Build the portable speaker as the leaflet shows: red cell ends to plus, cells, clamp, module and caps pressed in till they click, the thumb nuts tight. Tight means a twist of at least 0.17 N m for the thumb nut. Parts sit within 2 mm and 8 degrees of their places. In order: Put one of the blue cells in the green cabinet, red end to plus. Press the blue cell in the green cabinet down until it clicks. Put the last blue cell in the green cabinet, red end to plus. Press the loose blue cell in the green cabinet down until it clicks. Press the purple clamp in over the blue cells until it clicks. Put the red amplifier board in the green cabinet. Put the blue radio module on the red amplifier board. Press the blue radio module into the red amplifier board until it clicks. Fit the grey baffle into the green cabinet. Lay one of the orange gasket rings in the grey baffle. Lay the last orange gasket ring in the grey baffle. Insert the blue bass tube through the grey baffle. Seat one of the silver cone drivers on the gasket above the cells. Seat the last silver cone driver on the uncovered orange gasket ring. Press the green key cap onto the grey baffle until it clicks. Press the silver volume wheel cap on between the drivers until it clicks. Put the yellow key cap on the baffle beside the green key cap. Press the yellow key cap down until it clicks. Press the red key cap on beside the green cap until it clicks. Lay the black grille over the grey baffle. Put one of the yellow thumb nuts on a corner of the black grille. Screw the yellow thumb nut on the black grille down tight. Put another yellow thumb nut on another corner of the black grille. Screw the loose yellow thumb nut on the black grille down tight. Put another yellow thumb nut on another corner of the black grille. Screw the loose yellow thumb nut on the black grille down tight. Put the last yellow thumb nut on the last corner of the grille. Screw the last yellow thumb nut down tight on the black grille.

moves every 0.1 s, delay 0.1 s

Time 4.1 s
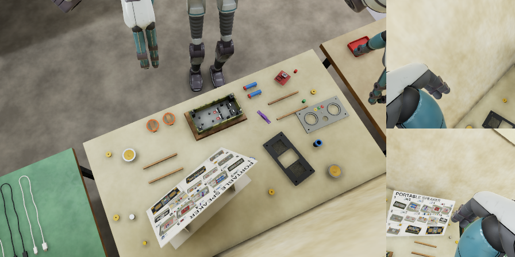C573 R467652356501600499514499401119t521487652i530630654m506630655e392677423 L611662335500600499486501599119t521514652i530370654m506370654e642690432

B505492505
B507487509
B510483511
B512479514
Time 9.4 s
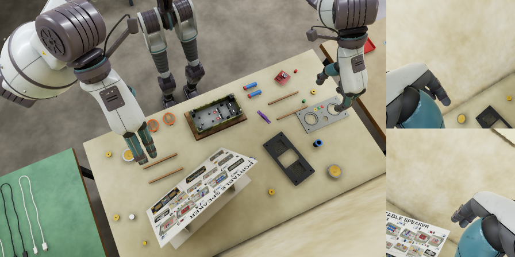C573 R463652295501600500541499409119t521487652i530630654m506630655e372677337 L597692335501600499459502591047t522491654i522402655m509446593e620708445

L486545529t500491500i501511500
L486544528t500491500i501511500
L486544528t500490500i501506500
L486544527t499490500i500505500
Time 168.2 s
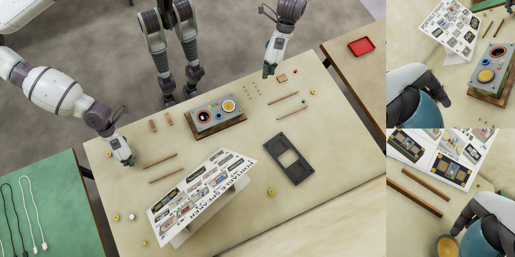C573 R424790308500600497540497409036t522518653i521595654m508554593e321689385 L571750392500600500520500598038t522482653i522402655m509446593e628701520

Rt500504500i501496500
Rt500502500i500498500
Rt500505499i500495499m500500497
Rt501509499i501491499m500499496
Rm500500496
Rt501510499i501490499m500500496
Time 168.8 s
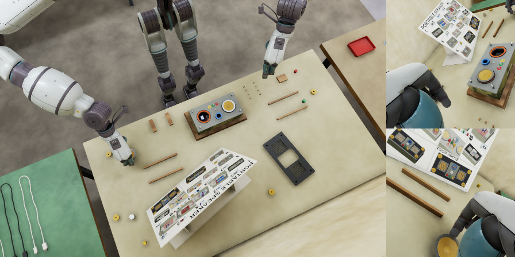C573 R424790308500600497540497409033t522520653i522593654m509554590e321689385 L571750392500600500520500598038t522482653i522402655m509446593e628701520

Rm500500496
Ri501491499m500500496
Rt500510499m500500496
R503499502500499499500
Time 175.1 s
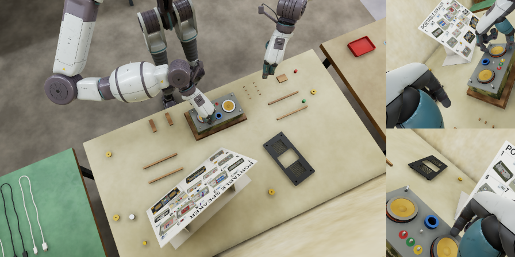C573 R506778349503600497562496422040t521515653i521596655m509555579e374738365 L571750392500600500520500598038t522482653i522402655m509446593e628701520

R500499500i500501500m500499505
Rt500502500i500502500m500500507
Rm500500507
Rt500501500i500501500m500500508
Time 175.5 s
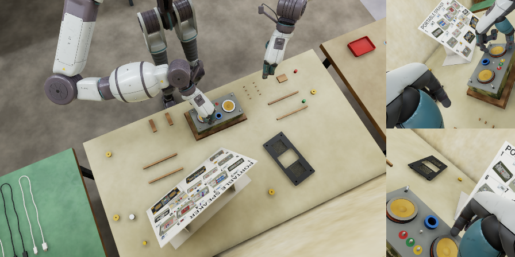C573 R506777349503600497562496422039t521517653i521598655m509555585e373738364 L571750392500600500520500598038t522482653i522402655m509446593e628701520

R500499500m500500507
R500497500m500500505
R500496500
R499496502m500500501
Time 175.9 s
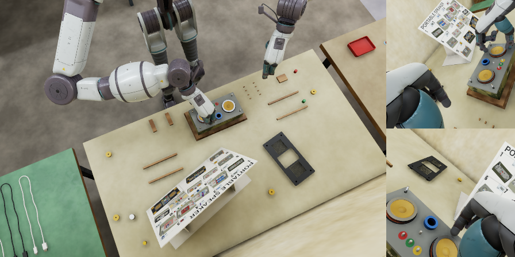C573 R506776349503600497562496422039t521517653i521598655m509554592e374738364 L571750392500600500520500598038t522482653i522402655m509446593e628701520

R499496504
R499497505
R499499505
R499500505
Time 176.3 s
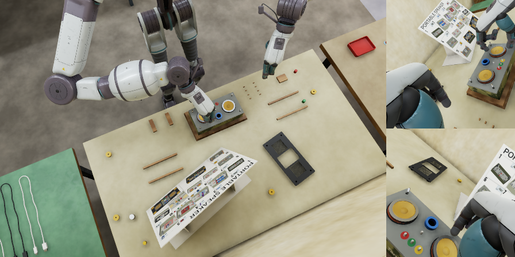C573 R506775351503600497562496422039t521517653i521598655m509554593e373738364 L571750392500600500520500598038t522482653i522402655m509446593e628701520

R499500506
R499499506
R499500505
R499501503
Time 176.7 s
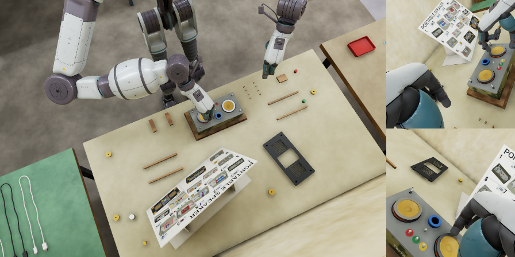C573 R505775353503600497562496422039t521517653i521598655m509554593e373738365 L571750392500600500520500598038t522482653i522402655m509446593e628701520

R499503502
R499503501
R500503500
R500503500
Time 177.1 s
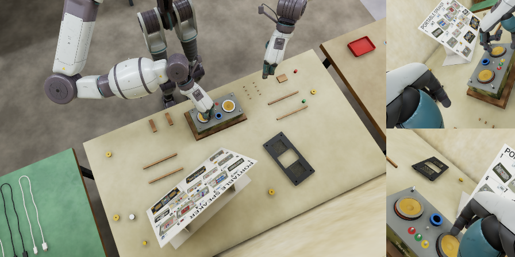C573 R505776354503600497562496422039t521517653i521598655m509554593e373739366 L570750392500600500520500598038t522482653i522402655m509446593e628701520

R500503500
R500502500
R500503500
R499503500500500500500
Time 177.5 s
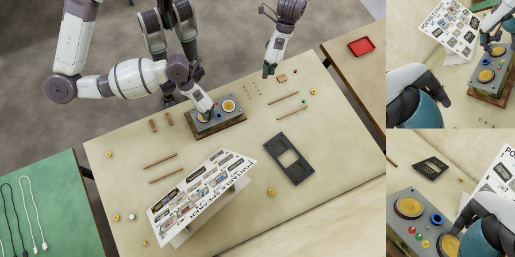C573 R505777354503600497562496422039t521517653i521598655m509554593e373739366 L571750392500600500520500598038t522482653i522402655m509446593e628701520

hold
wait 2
Lt500501500i500498500
R500502500 Lt499507501i499491501
Lt499518501i499481501
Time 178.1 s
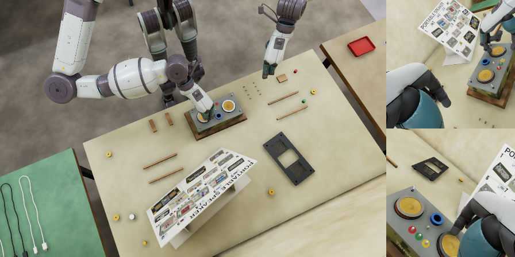C573 R505777354503600496562495422039t521517653i521599654m509554593e372739366 L570750392500600500520500598039t522483653i521401655m509446593e628701520

Ri500499500 Lt500526499i500478499
Lt501523498i501479497
Lt501514497
hold
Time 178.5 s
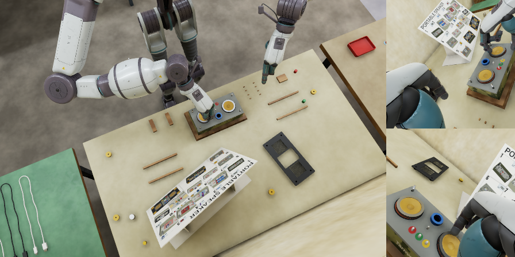C573 R505777354503600496562495422039t521517653i521599654m509554593e372739366 L570750392500600500520500598081t521511653i521373654m509446593e628701520

hold
hold
Lt500501500
Ri500499501
R497501499 L504503498t500490502i500503501
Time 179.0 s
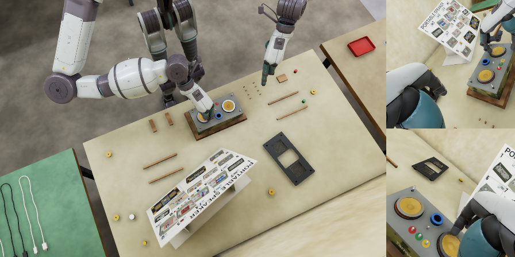C573 R505777354503600496562495422039t521517653i521598654m509554593e372739366 L570750392500600500520500598085t522514651i521371653m509446593e628701520

R492498498501499501500 L511508496500502500500t500486502i500506502
R485494496501497501500 L520514493500504500500t500485501i500509502
R477487495501496500500 L529519489500506500500t500488500i500510501
R469481493500494500500i500500499e464466499 L535523487500508500500t500490500i500510500
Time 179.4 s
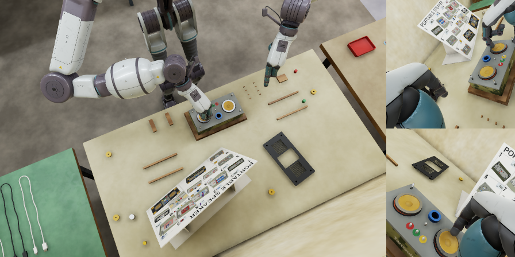C573 R500775353503600497565496424038t521517653i521598655m509554593e365734366 L577754390500600500524500597066t522499654i522379655m509446593e628700521

R463479492501492501500 L537525486500509500500t500491499i500510499
R460477491501490501500 L537526486500509500500t500491495i500510500
R459477491501490501500 L538527486500509500500t501489487i500510497
R459476491502490501500 L538526486500510500500t502489482i500510491
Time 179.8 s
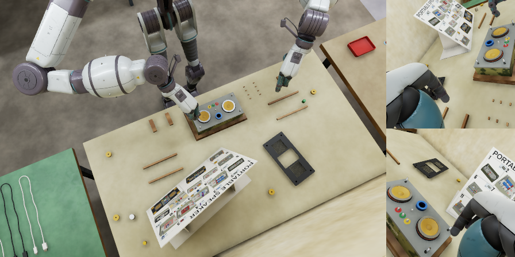C573 R487767349502600497572497431038t521517653i521598654m509554593e351720367 L591763385500600500535500594049t522488652i522391655m509446593e627702519

R459476491502490501500 L538526486500510500500i502510486
R461477491501491500500 L538526486499509499500t501494492i503509484
R465480492501493500500 L538526486500509499500t500493498i502508490
R472484494501494500500 L536524487500508499500t500491499i502509495
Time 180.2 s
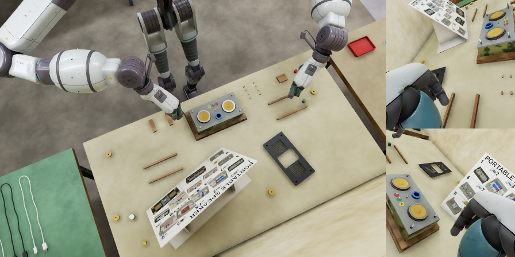C573 R468755345501600498582498443038t521517653i521598654m509554593e330693374 L610776379500600499550501587028t524475634i524408637m509446593e626712510

R480488495501496500500 L531522488500507499500t500492500i501509499
R487493496501498501500 L525518491500505499500i501505500
R494497498 L518513493500503499500t500497500i500505500
L512507496500502499500t500499500i500501500
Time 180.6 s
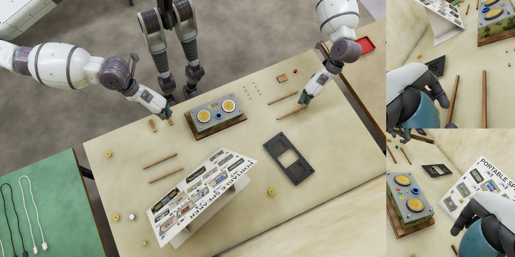C573 R460751343500600498585499448038t521517653i521598654m509554593e325685378 L621784375500600499557501582015t524466634i526416635m509446593e624717504

L505503498t501500498i501505498m500500498
Lt500503500i500501500m499500500
Lt500499500i500502500
Lt500499500m500500501
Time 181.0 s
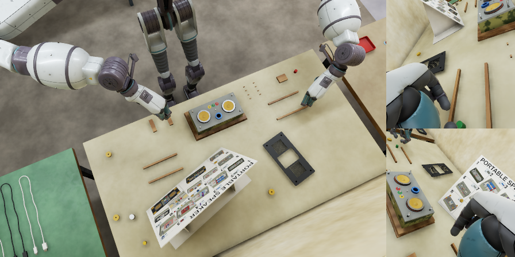C573 R460750343500600499585499448038t521517653i521598654m509554593e325685378 L625786373500600499559501581013t524466633i526420635m508446592e624719502

Lt501491497i502508497m500500497
Lt500498500i500501500m500499500
L501506500t500498500i500502500
L501513500t499502502i499496502m500500502
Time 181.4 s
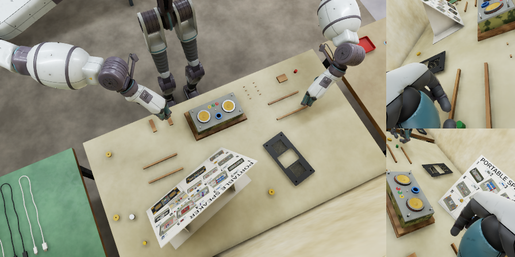C573 R460750343500600499585499448038t521517653i521598654m509554593e325685378 L625786374500600499559501581006t525461632i527424634m508446592e623719502

L500519500
L500520500i500498501
L500516500
L500509500
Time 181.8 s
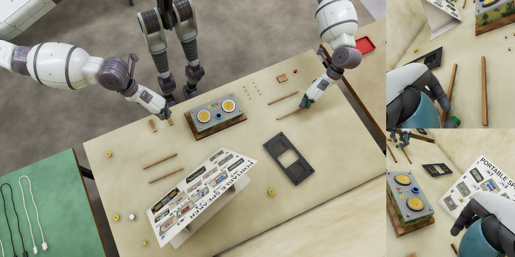C573 R460751343500600499585499448038t521517653i521598654m509554593e325685378 L625794374500600499559501581009t524463634i526421635m508446593e622723501

L500503500500500500500
hold
hold
Lt500498500i500501500
Lt500495500i500504500
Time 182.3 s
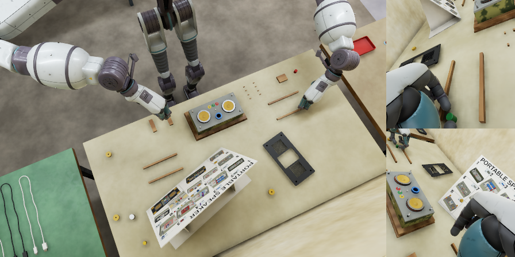C573 R460750343500600499585499448038t521517653i521598654m509554593e325685378 L625796374500600499559501581009t524462634i526421636m508446593e621723501

Lt500494500i500505500
Li500505500
Li501505500
Lt500498500i501505500
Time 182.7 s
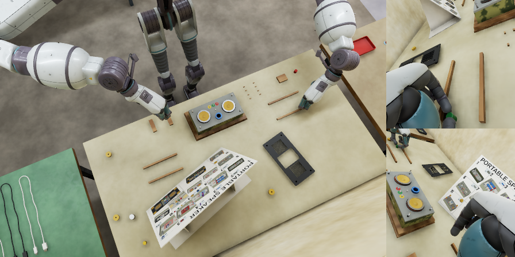C573 R460750343500600499585499448038t521517653i521598654m509554593e325685378 L625795374500600499559501581000t524457634i527427636m508446593e621723501

Lt500501499i500501499
Lt500498498i500503498m500500498
Lm500500496
Lt501496499i501503499
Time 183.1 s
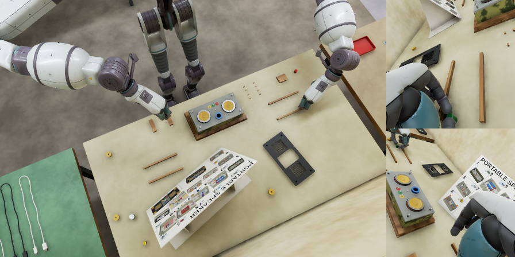C573 R460750343500600499585499448038t521517653i521598654m509554593e325685378 L625795374500600499559501581000t524457633i527429635m508446591e621723501

Lt501497499m500500496
hold
Lt501496499i500504499m500500497
Lt501496498i500504498m500500497
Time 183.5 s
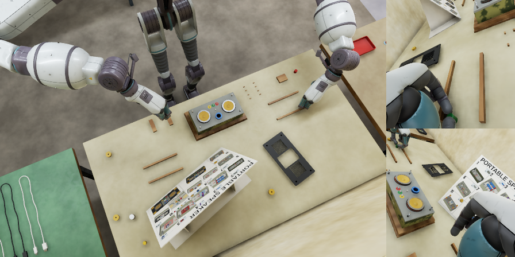C573 R460750343500600499585499448038t521517653i521598654m509554593e325685378 L625795374500600499559501581000t524456633i527429635m508446587e621723501

L495499499
L488497499500499500500t501494497i501506497m500499497
L477494498500498500500
L467490498500497500500
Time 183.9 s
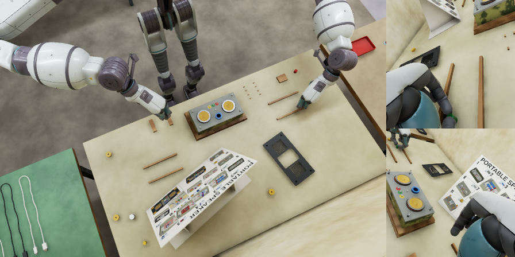C573 R460751343500600499585499448038t521517653i521598654m509554593e325685378 L622795373500600499558500582000t524457633i527429635m508445584e621723501

L458488498500496500500t501492497i501507497m500500498
L451486497500496500500
L448485496500495500500t501491496i501508496m500500497
L447484496500495500500
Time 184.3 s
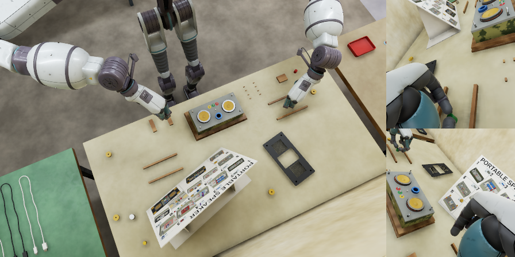C573 R460750343500600499585499448038t521517653i521598654m509554593e325685378 L600788371501600500552500585000t524456633i527429636m508445581e621723503

L447485496500495501500
L447485496500495501500
L448485496500494500500
L448484496499494500500
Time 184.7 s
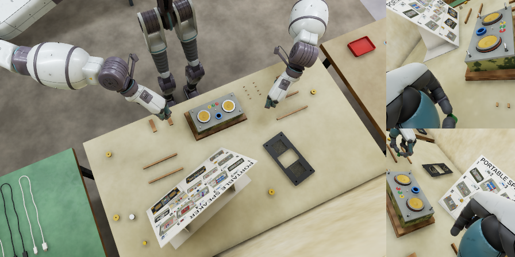C573 R460750343500600499585499448038t521517653i521598654m509554593e325685378 L577782369501600500545500589000t524456633i527429636m508445580e619728500

L448484497499494501500
L447485497500494501500
L447485496500495500500
L447485495500495500500
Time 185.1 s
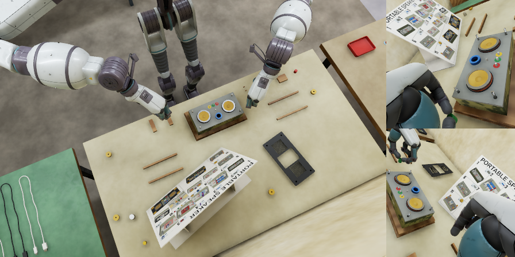C573 R460750343500600499585499448038t521517653i521598654m509554593e325685378 L554775367500600499537501593000t524456633i527429636m508445580e613737493

L447485496500495500500
L447485496500495500500
L447487496500495500500
L448490496500495500500
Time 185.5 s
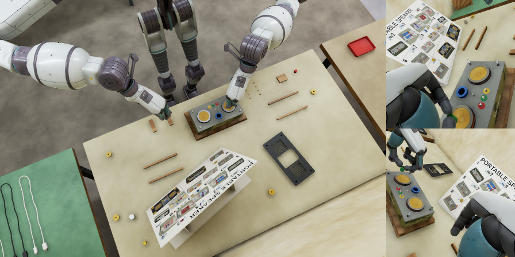C573 R460750343500600499585499448038t521517653i521598654m509554593e325685378 L531769365500600499529501596000t524456633i527429636m508445580e602748479

L459502498500496500500
L475516498500497499500
L488522500500498500500
L496518501500499500500
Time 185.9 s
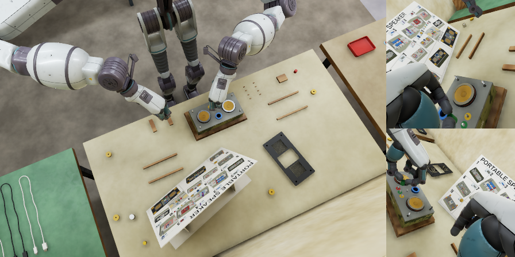C573 R460751343500600499585499448038t521517653i521598654m509554593e325685378 L519773363500600500524500597000t524456633i527429636m508445580e594755473

L500510500
hold
hold
hold
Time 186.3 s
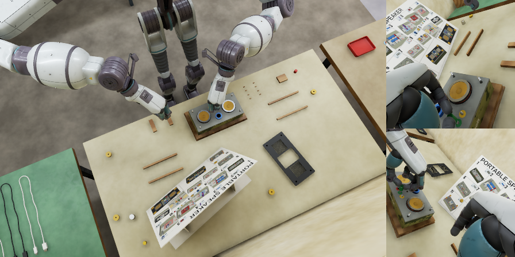C573 R460750343500600499585499448038t521517653i521598654m509554593e325685378 L519776363500600500524500597000t524456633i527429636m508445580e592757475

hold
L500500501499500500500
L500501501498500500500
L500502500498500500500
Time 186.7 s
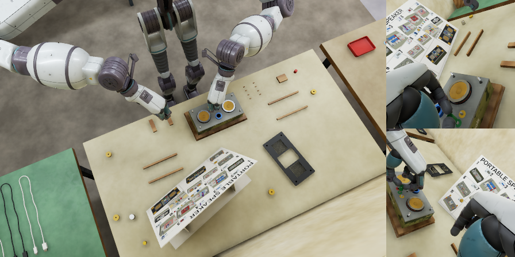C573 R460750343500600499585499448038t521517653i521598654m509554593e325685378 L519776364500600499524501597000t524456633i527429636m508445580e592757475

L500501500497500500500
L500501500497499500500
L500501500497499501500
L500501500
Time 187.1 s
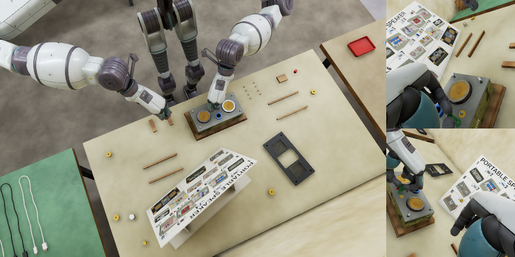C573 R460750343500600499585499448038t521517653i521598654m509554593e325685378 L518777363500600494523506597000t524456633i527429636m508445580e592757479

L500501501498500500500
L500502500
L500504500
L500504500
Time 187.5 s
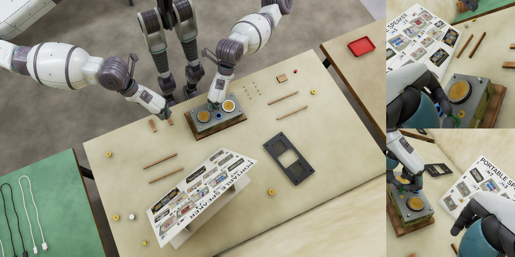C573 R460750343500600499585499448038t521517653i521598654m509554593e325685378 L519778363500600493523507597000t524456633i527429636m508445580e592758480

L500504500
L500503500
L500504500
L500504500
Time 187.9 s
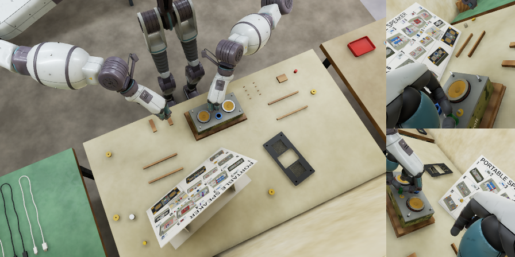C573 R460750343500600499585499448038t521517653i521598654m509554593e325685378 L518779363500600493523507597000t524456633i527429636m508445580e592758481

L500503500
L500502500
L500503500
L500504500
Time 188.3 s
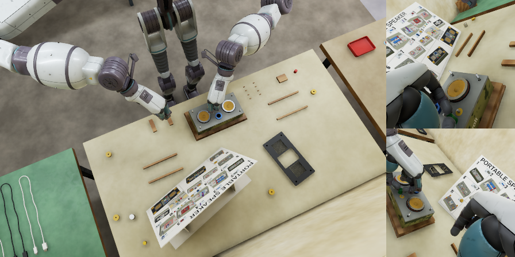C573 R460750343500600499585499448038t521517653i521598654m509554593e325685378 L518780363500600492523507597000t524456633i527429636m508445580e592758481

L500504500
L500505500
L500506500
hold
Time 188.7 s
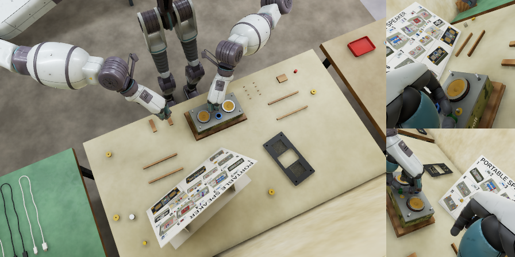C573 R460751343500600499585499448038t521517653i521598654m509554593e325685378 L518780363500600492523508597000t524456633i527429635m508445580e591758481

Lt503492497i502509496m500499499
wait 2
L500503500t502495498i501506497
L500502500t500499500i500501500
L500500500t500501500i499500500
L500499500i500499500
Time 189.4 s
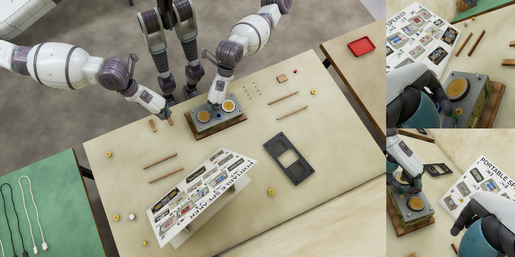C573 R460751343500600499585499448038t521517653i521598654m509554593e325685378 L519780363500600493523507597000t524456633i527428636m508444579e592758481

L500499500t500502500i500499500
L500499500i500498500
Lt500502500i499496500m500501504
Lm500500507
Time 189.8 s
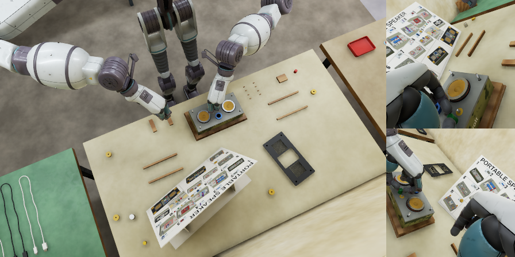C573 R460750343500600499585499448038t521517653i521598654m509554593e325685378 L519780363500600493523507597003t524458633i527427636m508444579e592758481

Lm500500507
Rt500497501i500505501 Lm500500507
Rt500488502i500515502 Lm500501506
Rt500477500i500521500 Lm500500503
